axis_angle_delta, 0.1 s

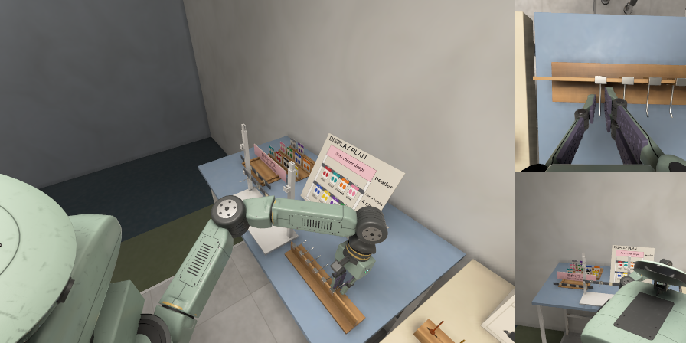R 709 145 45, -19 -8 -98, -37 93 0, 14. Base. Camera 449 -167 747, 9 80 -60, 98 -16 -7

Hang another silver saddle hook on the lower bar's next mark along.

position: 0.0 0.0 0.0; gripper: 0.0
base: 0.0 0.0 0.0
